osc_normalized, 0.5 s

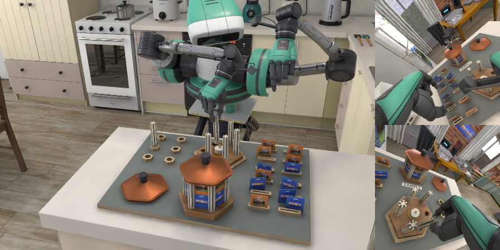R 430 138 147, -1 0 -100, 93 -37 -1, 5, tips 18 32 124, 20 58 126, 6 45 63, -10 43 56, -22 41 51. L 401 331 289, -1 2 -100, -99 -12 1, 29, tips 15 -16 124, 15 -77 126, 6 -43 74, -10 -40 66, -22 -39 60. Base. Camera 1479 558 718, -79 -40 -47, -43 90 -3

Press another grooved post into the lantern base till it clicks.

[-0.011, -0.012, 0.002, -0.079, 0.002, 0.000, 1.00, 0.000, 0.000, 0.000, 0.000, 0.000, 0.000, 0.000, 0.000, 0.000, 0.000, 0.000, 0.000, 0.000, 0.000, 0.000, 0.000, 0.000, 0.000, 0.000, 0.000, 0.000, 0.39, 0.000, 0.000, 0.000, 0.000, 0.000, 0.000, 0.000, 0.000, 0.000, 0.000, 0.000, 0.000, 0.000, 0.000, 0.000, 0.000, 0.000, 0.000]
